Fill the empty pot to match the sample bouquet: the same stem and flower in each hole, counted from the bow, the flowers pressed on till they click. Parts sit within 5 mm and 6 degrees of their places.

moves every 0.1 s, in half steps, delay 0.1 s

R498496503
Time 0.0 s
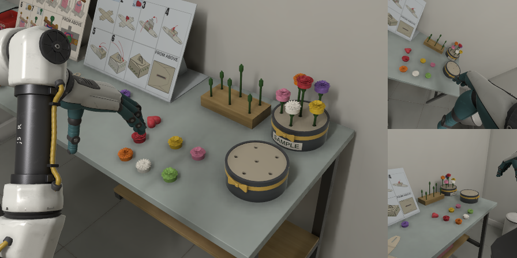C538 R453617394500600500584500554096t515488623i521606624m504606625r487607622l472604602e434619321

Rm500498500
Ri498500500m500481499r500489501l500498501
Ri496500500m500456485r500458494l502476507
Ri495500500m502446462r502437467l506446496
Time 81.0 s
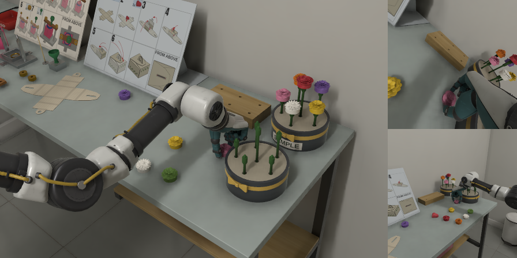C538 R511680456500600500561500580024t515518625i515571626m506544574r490540566l478539559e434637385

Rt501514497
Rt501515497i501488497m500500497r500500497l501501497
R497480500i501487497m500500497r500500497l501501497
R497452500t500512498m500500497
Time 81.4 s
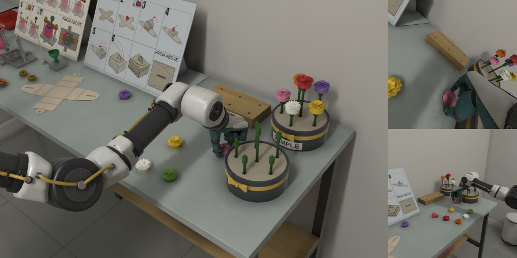C538 R511680456500600500561500580022t515520624i515570626m507544570r491540562l479539556e434637385

R498424499498494499500m500500497r499500497l500500498
R498408496500480500500
R501406488500468500500m500500497r500501497l500500498
R505416479500462500500
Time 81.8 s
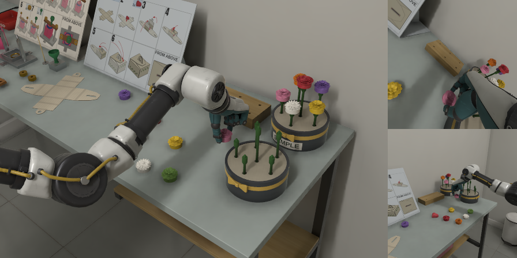C538 R511665456500600500553500585022t515520624i514570626m507544567r490540559l479540553e437634385

R509430470500460500500m500500497r500501498l500501499
R513438460500458500500
R516444453500458500500
R517446448502460501500m500501499r500501499l500501499
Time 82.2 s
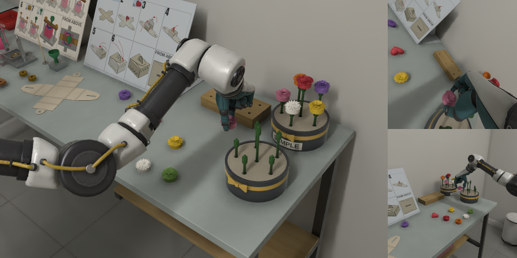C538 R513652449501600499527500596022t515520624i514570626m507544564r490541557l479541552e444624382

R519452450502462501500
R518464451500464500500
R511488464500470500500r499501499
R502514480500482500500
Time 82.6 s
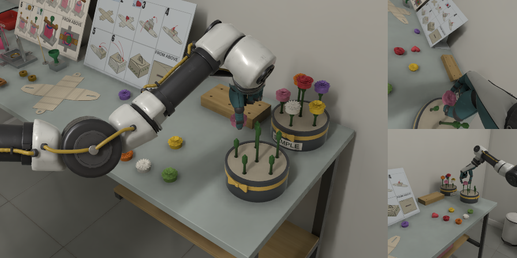C538 R518644439500600500502500600023t515520624i514570626m507545563r490542556l478541551e449613383

R496524492498492499500
R494514498
hold
hold
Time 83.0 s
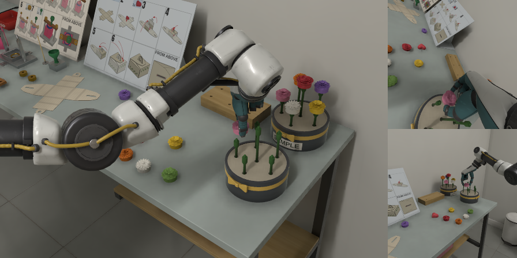C538 R519648438500600500496500600023t515520624i514570626m507545563r490543556l478542551e449611385

hold
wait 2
R492496497
hold
hold
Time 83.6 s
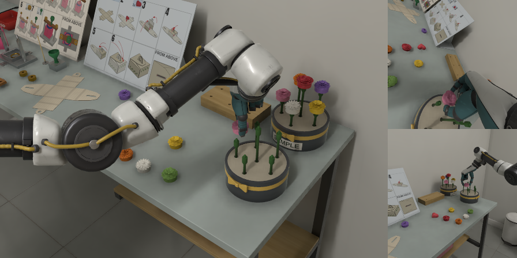C538 R518648438500600500496500600023t515520624i514570626m507545563r490543556l478542551e449611385

hold
R495496497
R493498493
R490500490
R488502489
R488502489
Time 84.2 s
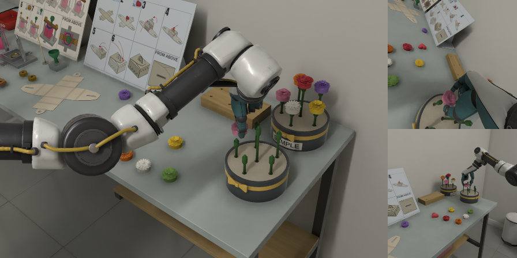C538 R518649437501600500496500600023t515520624i514570626m507545563r490543556l478542551e449612382

R490502490
R490500490
R488502489
R489502492
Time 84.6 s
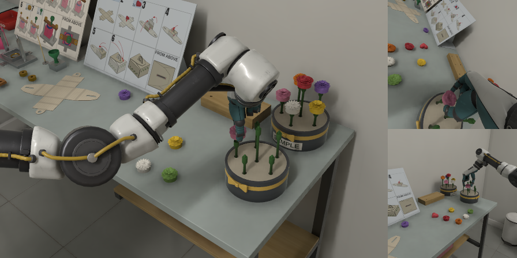C538 R517650436501600500496500600023t515520624i514570626m507545563r490543556l478542551e449614378

R493502495502500501500
R497500498
R496500499
R494500498
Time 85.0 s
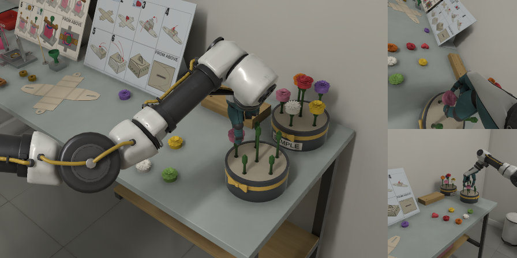C538 R516651435500600500496500600023t515520624i514570626m507545563r490543556l478542551e449615376

R494500498
R497502498
R497506498
R496508499
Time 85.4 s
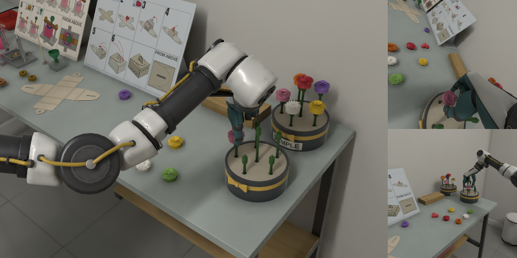C538 R516652435500600500496500600023t515520624i514570626m507545563r490543556l478542551e449616375

R494506498
R495496497
R497492498t499513497r500501500
hold
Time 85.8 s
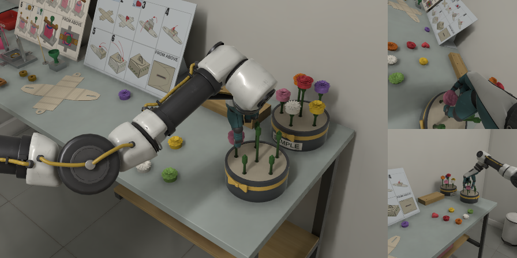C538 R516653435500600500496500600021t515520624i515568625m507545563r490543556l478542551e449616375

hold
Rt501512498
hold
R496490499
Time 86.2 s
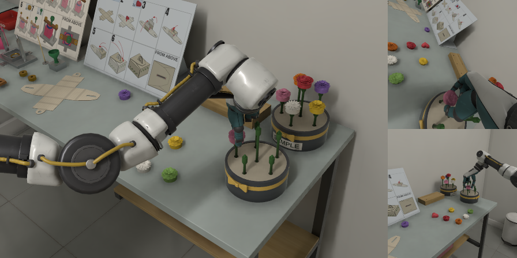C538 R516653435500600500496500600021t514520624i515568625m507545563r490543556l478542551e449616376

R496468499
R490452503
R472470519
R449508540
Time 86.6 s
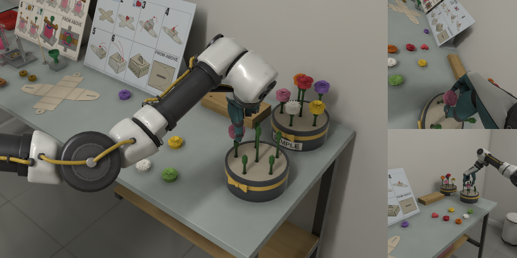C538 R516648435500600500496500600021t514520624i515568625m507545563r490543556l478542551e449615376

R437542554
R438560556
R438570556t502513498
R444572548
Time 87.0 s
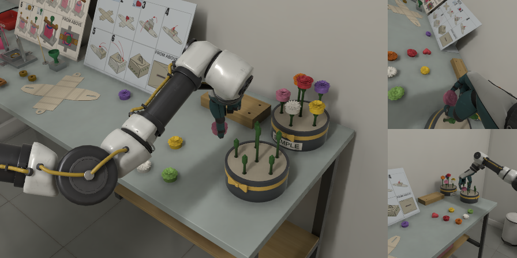C538 R505655445500600500496500600021t514520624i515568625m507545563r490543556l478542551e446623374

R458574534
R478572517
R492560504
R496544499
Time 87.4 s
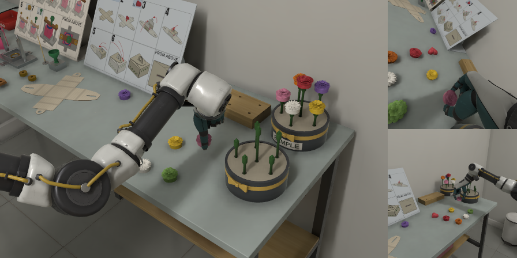C538 R497670452500600500496500600021t515521624i515568625m507545563r490543556l478542551e441632377

R497520498
R497504498
hold
hold
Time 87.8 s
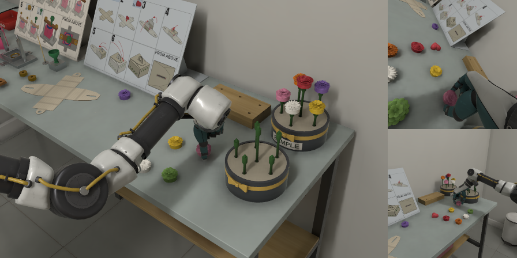C538 R497677452500600500496500600021t515521624i515568625m507545563r490543556l478542551e439634377

hold
hold
hold
R500494500
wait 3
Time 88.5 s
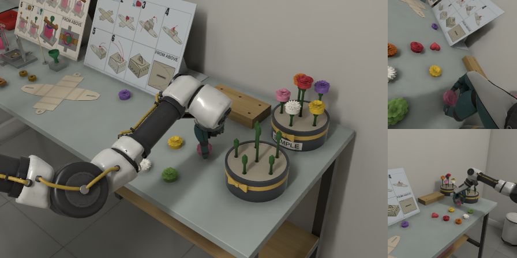C538 R497676453500600500496500600021t515521624i515568625m507545563r490543556l478542551e439634378

R497498498
R497502498
R497506498
R498508499
R498508499
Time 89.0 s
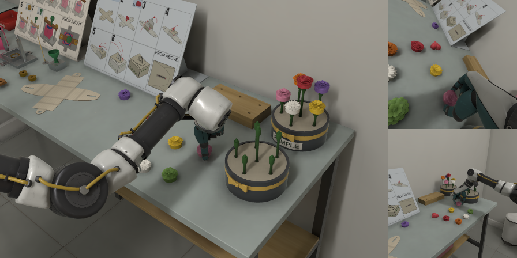C538 R497678452500600500496500600021t515521624i515568625m507545563r490543556l478542551e439634378

R497506500
R496504499
R496502499
R497502498
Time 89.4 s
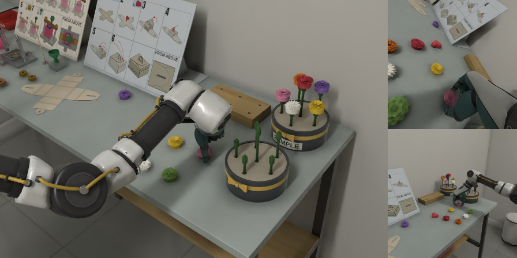C538 R497680452500600500496500600021t515521624i515568625m507545563r490543556l478542551e439634378

R497496498
hold
Rt500512498
hold
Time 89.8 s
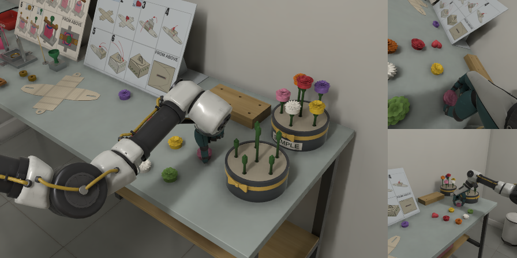C538 R497680452500600500496500600021t515521624i515568625m507545563r490543556l478542551e438634378

hold
hold
Ri502490498
Rt500505499i501495499
Rt500499500i500501500
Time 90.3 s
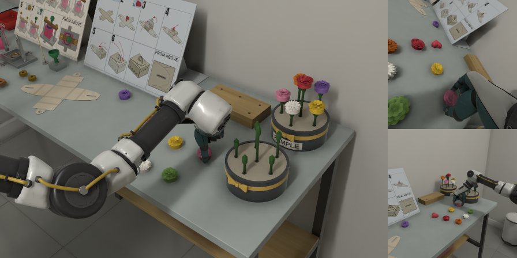C538 R497680452500600500496500600021t515521624i515568625m507545563r490543556l478542551e438634378

R498494499t500497500i499502500
Rt500496500i500504500
Rt500489500i500513500m500499504r500499502l500499501
Rt500492500m500499506r500498506l501498505
